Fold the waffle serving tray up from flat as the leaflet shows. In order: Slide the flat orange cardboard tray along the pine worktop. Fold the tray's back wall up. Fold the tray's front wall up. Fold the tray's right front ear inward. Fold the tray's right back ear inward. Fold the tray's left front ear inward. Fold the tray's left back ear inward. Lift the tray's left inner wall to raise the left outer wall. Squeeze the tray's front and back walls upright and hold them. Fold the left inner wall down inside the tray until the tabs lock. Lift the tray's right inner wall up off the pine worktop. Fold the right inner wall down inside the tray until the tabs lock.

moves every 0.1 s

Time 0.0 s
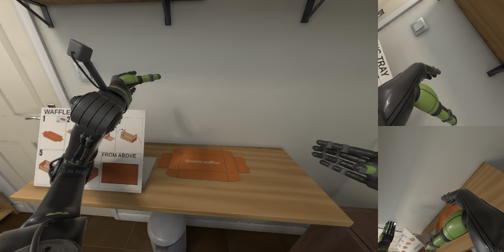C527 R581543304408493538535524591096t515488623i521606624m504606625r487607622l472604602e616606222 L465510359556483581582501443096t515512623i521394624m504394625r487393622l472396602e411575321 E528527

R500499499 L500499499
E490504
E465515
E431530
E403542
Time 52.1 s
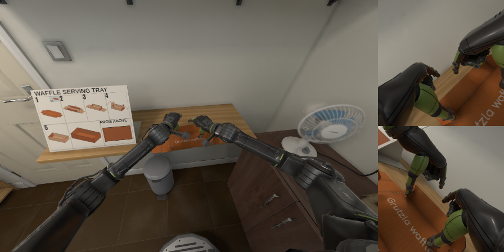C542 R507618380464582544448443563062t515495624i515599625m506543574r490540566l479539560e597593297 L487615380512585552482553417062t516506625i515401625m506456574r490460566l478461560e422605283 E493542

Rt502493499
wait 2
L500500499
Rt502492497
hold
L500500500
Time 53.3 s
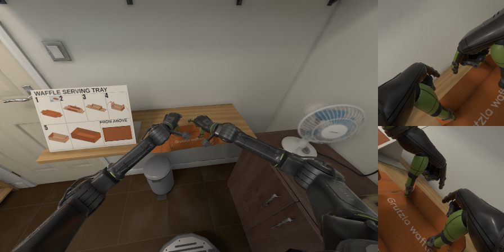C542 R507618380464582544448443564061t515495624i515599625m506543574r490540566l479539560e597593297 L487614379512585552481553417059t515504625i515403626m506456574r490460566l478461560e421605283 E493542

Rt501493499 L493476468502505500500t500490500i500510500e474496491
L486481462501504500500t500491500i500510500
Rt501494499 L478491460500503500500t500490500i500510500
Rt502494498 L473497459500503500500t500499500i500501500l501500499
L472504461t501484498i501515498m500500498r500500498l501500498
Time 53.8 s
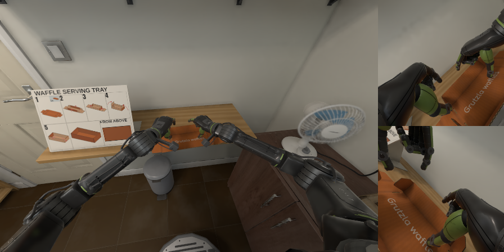C542 R507618380464582544448443564061t515495624i515599625m506543574r490540566l479539560e598593297 L479607359516584552475555420036t515489625i515420626m506456574r490460566l478461560e405605272 E493542

L474514467501500500500t500498500i500502500m500500501r500501500l501500500
Rt502494499 L478525475501498500500t500498500m500500501r500500501
L482533483502498499500t500503500r500500501l500500501e487510466
Rt502495500 L488535490502498499500i500498500e494511471
Rt503495499 L494534496
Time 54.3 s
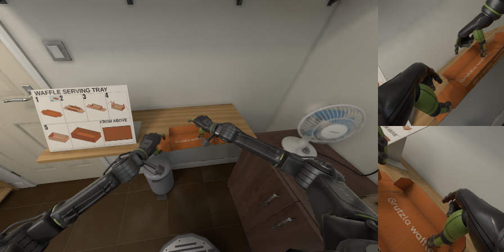C542 R507618380464582544448443564061t515495624i515599625m506543574r490540566l479539560e598593297 L469620347516582555478557421030t515485624i515422626m506456575r490460566l479461560e396609254 E493542

Rt503495499 L498527503
L498519509
L498512514
L497505518
L497497516
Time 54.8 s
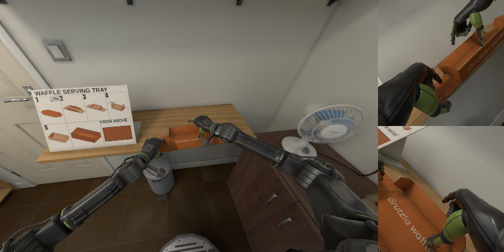C542 R507618380464582544448443564060t515496624i515599625m506543574r490540566l479539560e598593297 L467630353515582555478557421030t515485624i515422626m506456575r490460566l479461560e399612254 E493542

L498489508
L500483503499501500500
L503478504497502501500
Rt503494499 L506476506494505502500
L508475509492508503500t499498500
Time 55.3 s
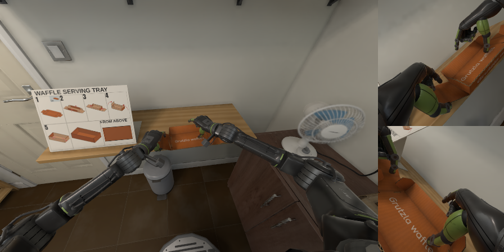C542 R507618380464582544448443564060t515496624i515599625m506543574r490540566l479539560e598593297 L468621356516585551474553419032t516486624i515422626m506456575r490460566l479461560e397606261 E493542

L510474511491509503500
Rt503493499 L516474512491511503500
L522478512491511503500t500497500e507469535
Rt503492499 L528482512493510503500
L531487511494509503500
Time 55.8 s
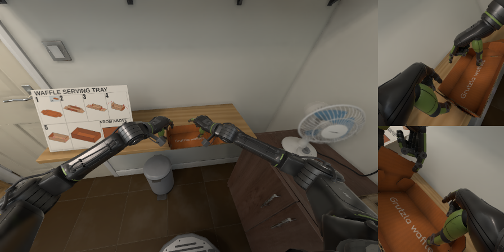C542 R507618380464582544448443564059t515497625i515599625m506543574r490540566l479539560e598593297 L478610361518592534456538419031t514485624i515422626m506456575r490460566l479461560e399590279 E493542

L532493508496507502500
Rt503491497 L528497506498504501500
Rt502490497 L521497503
L513494503501500499500
L507490503501497499500
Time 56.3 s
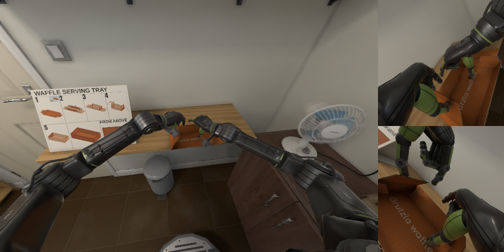C542 R507618380464582544448443563060t516497625i515599625m506543574r490540566l479539560e597593297 L490607365518594529450534421030t514484624i515422626m506456575r490460566l479461560e408588288 E493542

Rt502489497 L504486504502496499500t502499501
L503484504502495498500
Rt502489497 L501488503502496499500t502500500
Rt502489497 L501493501t500501500
Lt499501499
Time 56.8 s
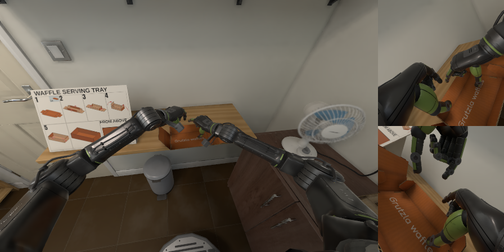C542 R507618380464582544448443563060t516496624i515599625m506543574r490540566l479539560e598594296 L492601366517593533455537419030t516484625i515422626m506456575r490460566l479461560e411587290 E493542

hold
Rt502490498
hold
Rt502491498
hold
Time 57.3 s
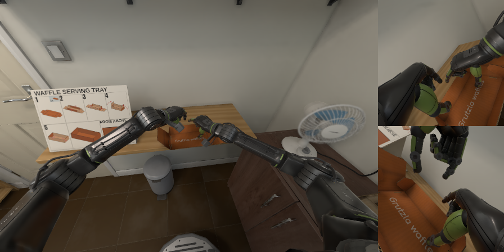C542 R507618380464582544448443563060t515496624i515599625m506543574r490540566l479539560e598594296 L492601367517593533455537419030t515484624i515422626m506456575r490460566l479461560e411587290 E493542

R500505499 L499501503502498499500t500510500i500491500
R500494499 L500503510506492497500t500521500i500479500
R503479498499502499500 L501505515509488496500
R511464496496507496500t499498500 L501506516511487496500
R515462492492512496500t498505502e507479507 L501508514511488496500
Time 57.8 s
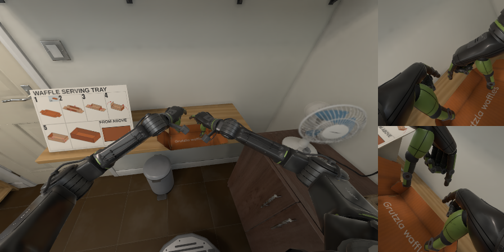C542 R510611379468585543449447568069t517488622i515599625m506543574r490540566l479539560e599589297 L492603373516587546470549418061t515504624i515401626m506456575r490460566l479461560e415594287 E493542

R512474488492513501500t498506502 L501513510509491497500
R508487486493513506500t499505501 L500520506506494498500e510517492
R505496484493513510500 L500527502503497499500e506515492
R503499483494513511500 L499529500
R503500482494513512500 L499525499
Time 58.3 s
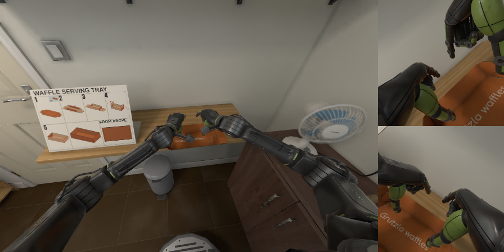C542 R514604371468587537474454585062t515494624i515599625m506543574r490540566l479539560e602590295 L493614377514582555480557421062t515505624i515401626m506456575r490460566l479461560e420603283 E493542

R502499485495511510500 L499519499
R501499492497506505500 L499516499
R499499497 L499512499
L499510499
L499510500t501503500
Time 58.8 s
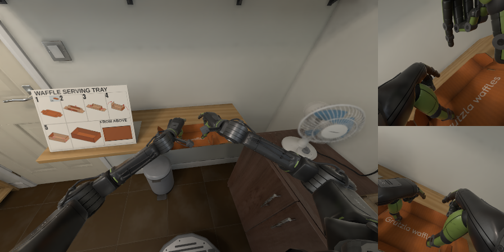C542 R515604368463586537487456589062t515494624i515599625m506543574r490540566l479539560e602594293 L493620377515582555479557421059t514502625i515401626m506456575r490460566l479461560e421606282 E493542

R500500501500500500500
Lt502505500
Ri500501500m500500501 Lt502506499
Rt500494498i501508497m499503509r500500503 Lt502507499
R499499500t499483494i503519491m498521531r499505523l501497509 Lt503507498
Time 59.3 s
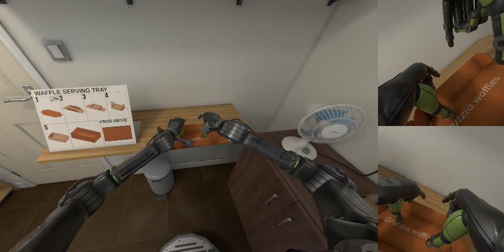C542 R515604368463585537487456589064t515493624i515602625m506544576r490540567l479539560e602594293 L493620377515582555479557420059t514502625i515401626m506456575r490460566l479461560e421605282 E493542

Rt499476488i505521488m498558539r496537546l498514536 Lt503508498
Rt499477486i505519488m499580524r495575540l493554543 Lt503509498
Rt499486489i504514490m500562505r497579516l490583516 Lt503509497
Rt501494494m500531494r501552495l492572488 Lt503510497
Rt501497496i501504496m500512494l498533482
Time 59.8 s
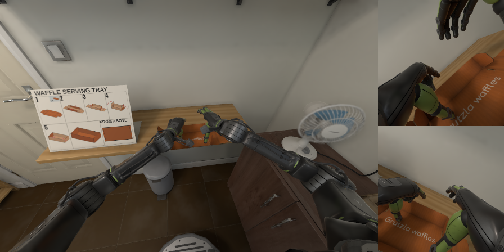C542 R515604368463586537487456589096t514465608i521629609m504624611r486620610l470614595e602594293 L493620377515582555479557420060t514503625i515401626m506456575r490460566l479461560e421605282 E493542

Rr502511494l500509491
R500504500m500504498l500504495 Lt503510497
R500516499r500505497
R500526498500501500500 Lt504511498
R501529498 Lt504511498
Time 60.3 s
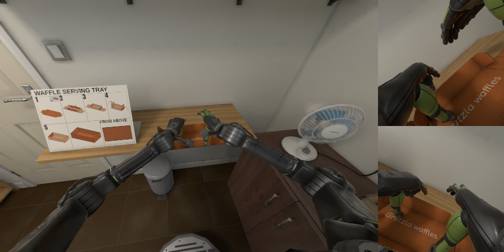C542 R515610368463586537487456589096t515464606i521630607m504630608r488631604l469625583e601597291 L493620377515582555479557420061t515504624i515401626m506456575r490460566l479461560e421605282 E493542

R501524502499501500500
R499513510497500499500
R497507517493500498500 Lt504512497
R497509519488500498500e489487520
R498513515484500498500t497501501 Lt504514496
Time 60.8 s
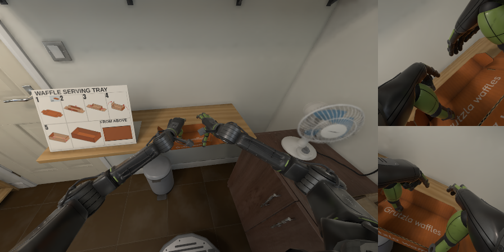C542 R515617373465590526487467594096t517463606i521630607m504630608r487631604l469625583e598595296 L493620378515582556479557421060t515503625i515401626m506456575r490460566l479461560e421606283 E493542

R499514509483501497500
R500515503483501497500t496501501 Lt504514496
R501516500484500497500
R501514499486500498500t496501500
R500510499493500499500t495501500
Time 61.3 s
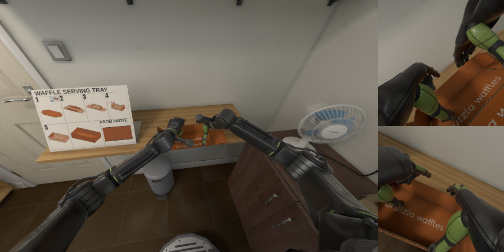C542 R515622374469595496486500599096t517463606i521630607m504630608r487631604l469625583e592590303 L493620378515582555479557421061t515505624i515401626m506456575r490460566l479461560e422606283 E493542

hold
Lt504512497
Rt496501501
R502505499t498507507i500491508m500491508r500490508l502493508
R504503499t499513510i500488510m500488510r500488510l503490511 Lt504512497
R505501499t499507507i500489509m500488509r500488509 Lt504512497
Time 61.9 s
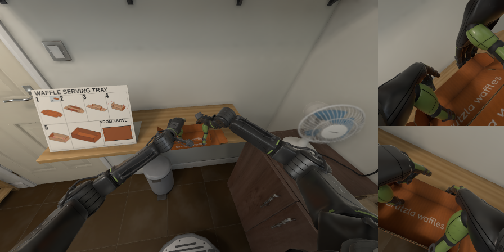C542 R515622373469595494486502599096t517465609i522623613m504623615r488624610l471620590e592590303 L493620378515582555479557421061t515504624i515401626m506456575r490460566l479461560e422606283 E493542

R504500499t498499497i500502498m500487508r500503498l501490509
R503500498m500488508l500489509 Lt504511497
R502499498t497505502i499496502m500500499r500499500l500496503
R501497498t498507506r500498501
R500496498t499508506r500498501
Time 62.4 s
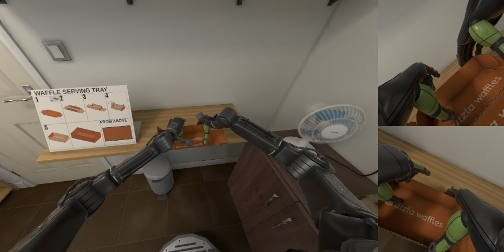C542 R516621372469595495486501599096t517467609i521619616m504614620r488622612l472609599e593590302 L493620377515582555479557420061t515504624i515401626m506456575r490460566l479461560e421605282 E493542

R500496499t498504503r500500501
R500497499r500500501
R500497499t499501501r500499500 Lt503510497
R500497498i500499501r500498501
Lt502509497
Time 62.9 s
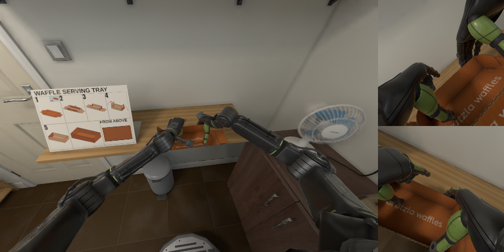C542 R516620372469595495486500599096t515471612i521616617m504616618r488622612l472610598e593589302 L493620377515582555479557420061t515504624i515401626m506456575r490460566l479461560e421605282 E493542

Rt501501501i500498501m500500501r499500500 Lt504509498
Rm500499501r500499500 Lt504508498
Ri500498501l500499501 Lt504507499
R500500499t501502501i500497502m500497501r501500500l500498502
R500502499t502503502i500495503m500497502r500501500l500497502 Lt504507499
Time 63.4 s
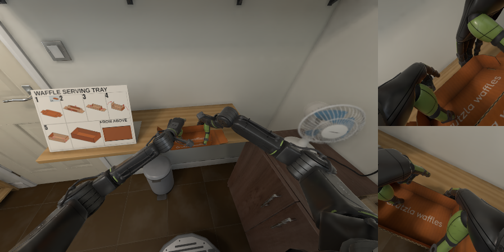C542 R516620372469595495486500599096t515472614i520615618m504615619r488620612l472610599e593589302 L493620377515582555479557420060t515504624i515401626m506456575r490460566l479461560e421606282 E493542

R500503500t502504502i500494503m500497502 Lt503506499
R500502500t501505503i500494503m500496502l500498502
Rt499507503i500494503m500496502r500499501l500498502 Lt503506499
Rt499507503i500493503m500495502l500497502 Lt503505499
Rt499508503i500492503m500496502r500498501l500497502
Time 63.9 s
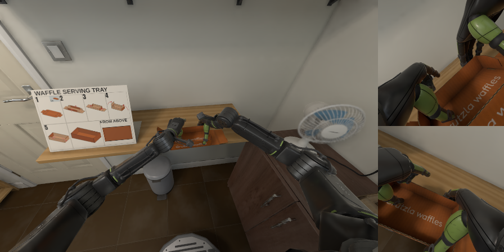C542 R516620372469595496486500599096t516480618i521609622m504609623r488621613l472605602e593590302 L493620377515582555479557420060t515503624i515401626m506456575r490460566l479461560e421606282 E493542

Rt500508503i500491503m500495502r500498501l500498501 Lt503505499
Rt500507503i500490503m500495502r500498501l500498501 Lt503504500
Rt500508503i499490504m500494502 L500507500t502494501i500504500
Rt500509503i499488504m500493502r500499501l500499501 L499497500t501486501i500511500
Rt500511502i499486504m500491502r500499501l500498501 L500484501t500486501i500511500
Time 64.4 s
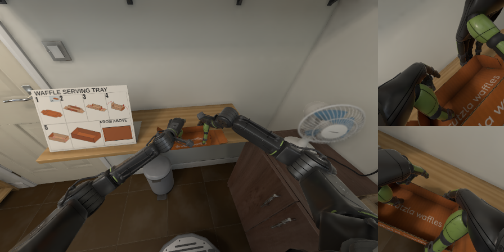C542 R516620372469595496486500599096t516484620i521609623m504607625r488618614l472603603e593589302 L493620377514583554479556420052t516498624i515406626m506456575r490460566l479461560e421605282 E493542

Ri499485505r500498501 L501466501t499488500i500510499e497487509
R500503498500500499500t499512503m500491502r500498501 L500457496t499496500i500510500e494482512
Rt498513503i499483505r500498501 L493466483496501501500t500497500i500504500
Ri499481505r500498501 L485479470490502503500t500497500i500505500
Rt498515503i499481505m500491501 L475487469489501503500i500503500
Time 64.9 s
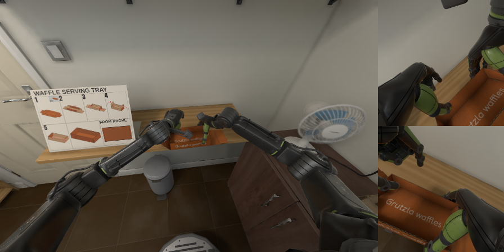C542 R516620372469595497486498599096t517484621i521609623m504606626r488616616l472600604e594589301 L490605370513586550478551417034t515487625i515419626m506456575r490460566l479461560e415598285 E493542

Rt498516503m500490502r500498501 L466489472489501503500t500498500i500505500m500500499
R499503498m500489502 L461491477490501503500t501488498i501514498m500500497r500500498l500500498
Rt497515502i499484504 L458492481492500502500t500499500i500500499m500501500r499500500l500500499
Rt498514502 L455496486494499502500t500502500i500496500m500500501r500500501l501500500e466485482
Rt498513502i499483504 L454500490495499502500r500500501l500500501e467486479
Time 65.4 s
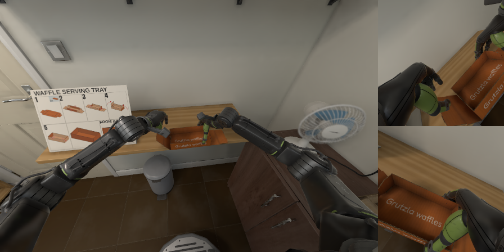C542 R516620372469595497486499599096t517485621i521608623m504607626r488614617l472601604e594589302 L469601358509593536476537410026t515482624i515424625m506457574r490460566l479461559e398591278 E493542

Rt498514502i499483505m501488501 L459510492496498501500e474493478
L468521494496498501500
Rt497516503i500482505m501487501r500499501l500499501 L483528496496499501500
L496529499497499501500
Rt497514503l501500500 L502520500
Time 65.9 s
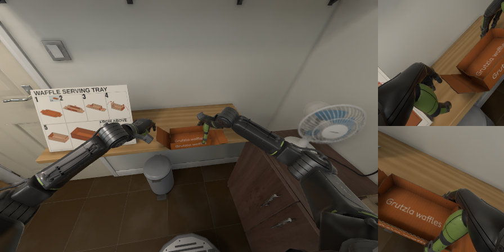C542 R516620372469595497486499599096t517484621i521609623m504606626r488613618l472600604e594589302 L456612356507595529478530407031t515485624i515421625m506456574r490460566l478461560e391591269 E493542

Ri499483505m500488502r500498501 L502507500499500500500
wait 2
Rt498514502i499486504m500490501l500501500
Rt498513503i499487504
Rt498512502i499488504l499500500
Ri499485504l500498501 L501498499
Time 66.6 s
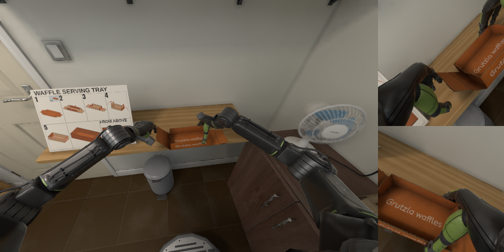C542 R516620372469595497486499599096t517484621i521610623m504606626r488611618l471600605e594589302 L457614356507596528478529407031t515485624i515421625m506456574r490460566l478461560e391592269 E493542

Ri499484505m501489501
Rm501490501l501501499
hold
Rt498512502i499485504m501489501l500501500
Ri499487504 L504500501501503500500
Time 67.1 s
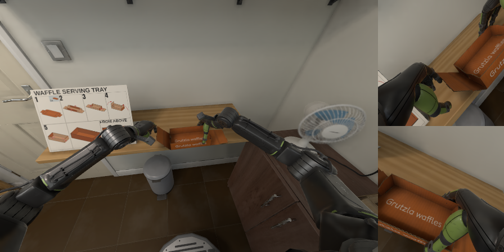C542 R516620372469595497486498599096t517485621i521609623m504607626r488611618l471600604e594589302 L457614356507596528477529407031t515485624i515421625m506456574r490460566l478461560e391592269 E493542

Ri499485504m500490501l500501500 L514500505502510500500
R500503497t498513502i500484504m500489501r500499501 L523501507502516499500
R500503497499501500500t498514503m500488502 L525501507502518499500
R500503496t498515503i499483505m501487502r500498501l501500500 L524500507502518499500
R501503495t498516503i499483505m501486502r500497501 L521499505502517498500
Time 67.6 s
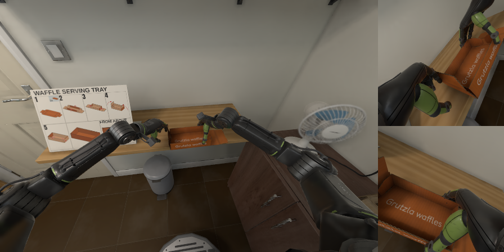C542 R516620371469595497487499599096t516485621i521609623m504607626r488610619l472601604e594590301 L469615360516595528451532419031t515485624i515422625m506456574r490460566l478461560e394590273 E493542

R501503495 L519499504502516498500
R501503495499501499500 L518501503502515499500
R500503495t499515503i499483505 L519503502501514499500
R500503495499501500500 L518506501500512500500i500498501
R500504495t499514502i499484504m500487501r500498501 L515505501500509500500e508496509
